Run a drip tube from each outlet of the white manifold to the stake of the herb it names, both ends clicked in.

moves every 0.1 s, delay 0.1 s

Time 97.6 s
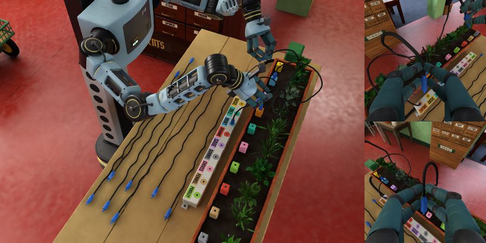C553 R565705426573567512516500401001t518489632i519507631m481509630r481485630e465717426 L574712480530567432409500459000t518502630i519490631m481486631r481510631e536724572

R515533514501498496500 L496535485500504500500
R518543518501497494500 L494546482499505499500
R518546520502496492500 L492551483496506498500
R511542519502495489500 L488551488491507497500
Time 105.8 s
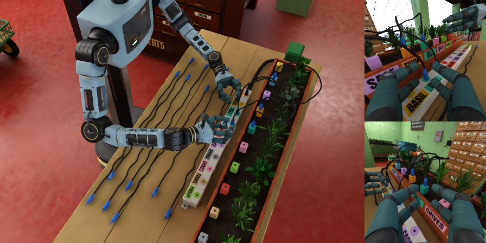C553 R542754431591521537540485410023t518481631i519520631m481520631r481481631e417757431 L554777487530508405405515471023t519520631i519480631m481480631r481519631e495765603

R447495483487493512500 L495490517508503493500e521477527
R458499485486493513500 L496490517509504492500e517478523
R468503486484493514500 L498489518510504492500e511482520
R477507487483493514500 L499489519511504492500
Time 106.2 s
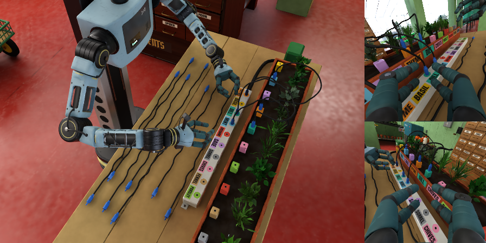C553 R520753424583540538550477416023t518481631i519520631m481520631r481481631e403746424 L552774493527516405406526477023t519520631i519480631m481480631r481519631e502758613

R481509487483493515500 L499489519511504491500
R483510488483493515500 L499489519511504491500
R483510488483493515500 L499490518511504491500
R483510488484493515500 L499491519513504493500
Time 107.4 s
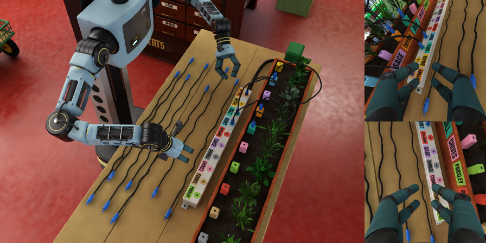C553 R500765409544587522578474442023t518481631i519520631m481520631r481481631e401726414 L551771514517563424410541513023t519520631i519480631m481480631r481519631e510741626

R480512486494497512500 L500506523524503503500
R480512486493497512500 L499505523524503503500
R479513486493497513500 L499506522524504503500
R479512485493497512500 L499506522524504504500
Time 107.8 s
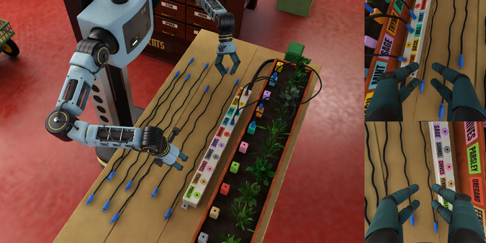C553 R493770403531594516583482447023t518481631i519520631m481520631r481481631e402725413 L551773522511582443409531527023t519520631i519480631m481480631r481519631e515737624

R479513485494497512500 L500506522524504504500
R479515485494497512500 L499509523524503504500
R478518484494497512500 L499513524524503503500
R477522484494497512500 L499518524523503503500
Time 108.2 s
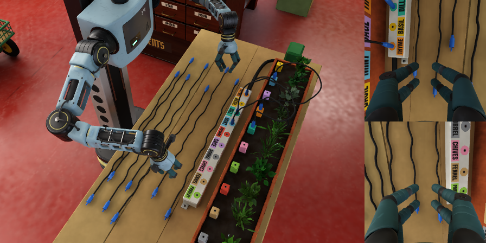C553 R486775397517598510587490451023t518481631i519520631m481520631r481481631e403724412 L551776531505595468409518538023t519520631i519480631m481480631r481519631e520736618

R477524484494497511500 L499522524521504503500
R481522487495498509500 L500521520517503503500
R486516491496499506500 L499517515512502502500
R492509495 L499510509
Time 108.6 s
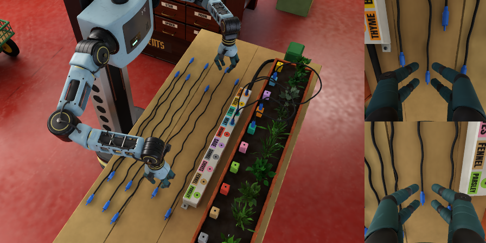C553 R478783392504600504589498455023t518481631i519520631m481520631r481481631e403725412 L550783539500600492411504545023t519520631i519480631m481480631r481519631e522737614

L499505505503500500500
hold
hold
R499502501 L500502501
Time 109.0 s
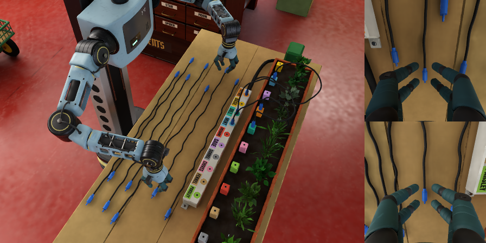C553 R476786390501600502589500455023t518481631i519520631m481520631r481481631e403725413 L550785541499600498411500545023t519520631i519480631m481480631r481519631e522737613

R499512502 L500513501500499500500
R498523502500500501500 L501524502500498500500
R498524502 L501525502500498500500
R498519501 L500519501
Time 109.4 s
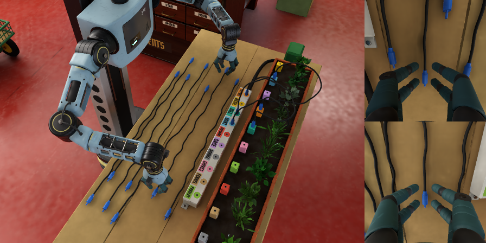C553 R476791390501600502589500455023t518481631i519520631m481520631r481481631e403726413 L551790542499600499410500544023t519520631i519480631m481480631r481519631e522739613

R499512501 L499512501
R499507501 L499507501
L499504501
Lr500501500
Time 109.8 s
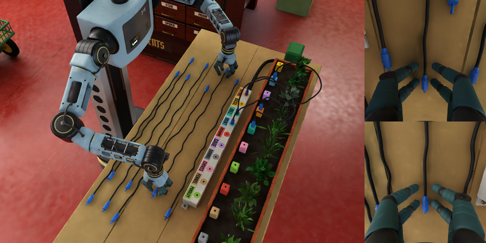C553 R476794390500600502589501455023t518481631i519520631m481520631r481481631e404729414 L551794542499600498410500543023t519520631i519480631m481480631r481519631e521740613

R500503501r500499500
Rm500499501
Rr500499501
Rr500499501 Lr500502501
Rt500505500i500496500m500496500r500504500 Lt500495500i500505500m500504500r500497500
Rm500496500
Rt500505500i500496500r500505500 Lt500495500
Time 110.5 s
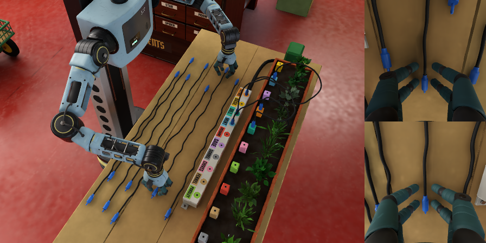C553 R476794390500600501589500455021t518482631i519519631m481519631r481481631e404729414 L551795542500600499410500543022t519519631i519481631m481480631r481519631e521740613

Rt500505500i500496500m500495500 Lt500495500i500505500m500504500r500496500
Rt500505500i500496500r500504500 Lt500495500i500505500m500504500
Rt500505500i500496500m500501500r500499500 Lt500495500i500505500m500504500r500501500
Rt500505500i500496500m500501500r500499500 Lt500495500i500505500m500505500
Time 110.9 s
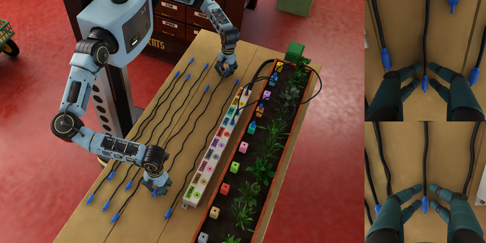C553 R476794390500600501589500455009t518488631i519514631m481517631r481484631e404729414 L551794542500600499410500543009t519513631i519487631m481482631r481516631e521740613

Rt500505500i500496500 Lt500495500i500505500
Rt500505500i500496500 Lt500495500i500505500m500500501
Rt500505500i500495500 Lt500494500i500506500m500499500
Rt500506499 Lt500498500i500504500r500501501
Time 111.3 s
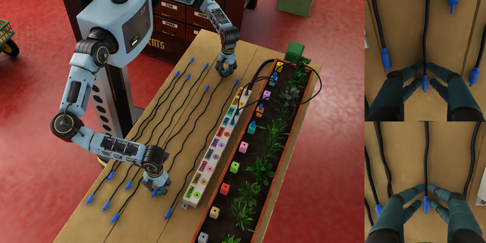C553 R476794390500600501589500455003t518492632i519511631m481518631r481484631e404729414 L551794542500600498410501544002t519509632i519490632m481485631r481518631e521740613

Rt500502499i500498499m500499500r500501500 Lt500493497i500510496m500509497r500493498
Rt500508497i500490496m500491498r500508498 Lt500488494i500518491m500517494r500485495
Rt500512494i500483492m500484494r500516494 Lt500484492i500523488m500521491r500480492
Rt500515492i500478489m500481492r500519492
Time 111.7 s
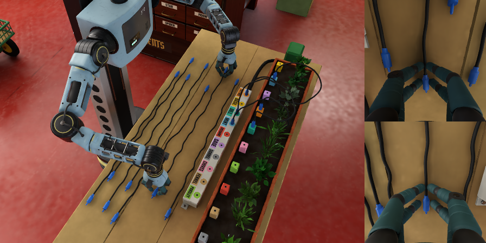C553 R476794390500600502589500455003t518493632i519511632m481516631r481485631e404729414 L551794542499600498410500543002t518508632i519490632m481489630r481514630e521740613

Lr500484493
R500501501r500515493 L500502500
R500498501 L500499500
R501491502 L499491499
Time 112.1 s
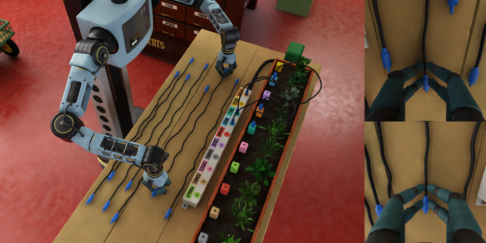C553 R476794390500600502589500455002t518493632i519511631m481513630r481489630e404729414 L551794542499600498410500543002t518508632i519490632m481490630r481513630e521740613

R501479504 L498479497
R501471505 L497472497
R501472506 L496472497
R501479505 L497480497
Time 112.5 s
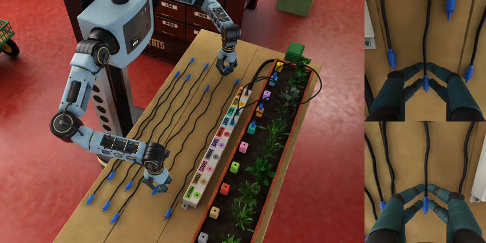C553 R477789391500600502589501455002t518493632i519511631m481513630r481489630e403727413 L551789541499600498410500543002t518508632i519490632m481490630r481513630e522739613

hold
L499496500
L499499501
hold
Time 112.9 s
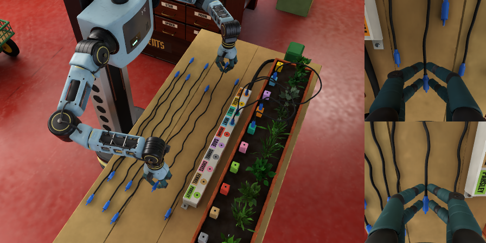C553 R477784392500600502589501455002t518493632i519511631m481513630r481489630e403725412 L550784540499600498410500543002t518508632i519490632m481490630r481513630e523738612

hold
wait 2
R501496501501501499500 L501496500499498500500
R504490501502503498500 L504491500497496500500
R509480500504506496500 L508480498494493501500
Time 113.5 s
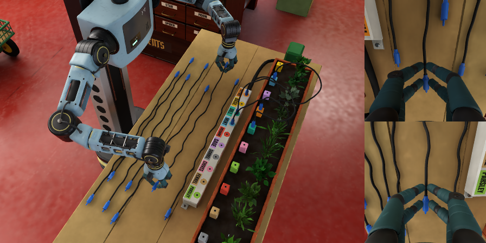C553 R477784392500600502589501455002t518493632i519511631m481513630r481489630e403725412 L550784540499600498410500543002t518508632i519490632m481490630r481513630e523738612

R515470500506508494500 L513471497490489501500
R520460500509511491500 L518461496487486501500
R523455500510512490500 L520455496485484501500
R524452500511514490500 L521452496485483501500e504487506
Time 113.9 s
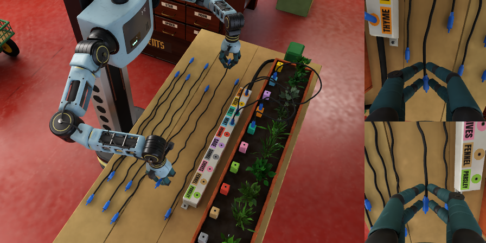C553 R482775392507599508585498447002t518493632i519511631m481513630r481489630e405725412 L554775538499599488405503532002t518508632i519490632m481490630r481513630e523736613

R525451500512514490500 L521452495484482501500
R525452500512514489500 L521453494484482501500
R525455501511514489500 L520455493484482501500
R525460503511514489500 L518459492484482501500
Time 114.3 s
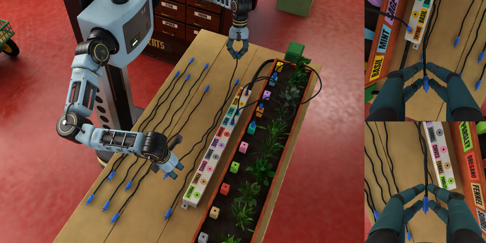C553 R491758392521596520574497433002t518493632i519511631m481513630r481489630e412726411 L562759536502596471401506511002t518508632i519490632m481490630r481513630e524732615

R524463505511514489500 L516463491484482501500
R524467506511514489500 L514467491484482502500
R524468507512514489500 L514469490484482502500
R524469507512514489500 L513470489484482501500
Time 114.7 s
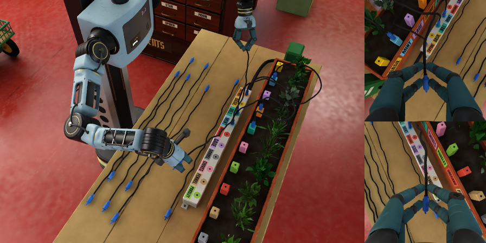C553 R500745393537589527562498421002t518493632i519511631m481513630r481489630e417727411 L568745533509589454401504488002t518508632i519490632m481490630r481513630e525731615

R524470508512514489500 L513470489484482501500
R523471509511514489500 L512471488484482501500
R523471510511514490500 L512471487484482501500
R524472512511513490500 L510473486484482501500
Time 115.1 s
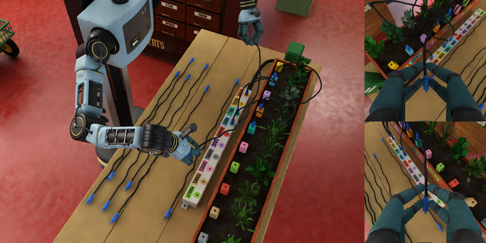C553 R509735396552579532548504412002t518493632i519511631m481513630r481489630e421728411 L573735528519579442406499467002t518508632i519490632m481490630r481513630e525731614

R526474514511513490500 L510474484484483500500
R530480518509511491500 L509479477486485499500
R535486523507509492500 L509483469488488498500
R542494531505505495500 L509489459491491497500
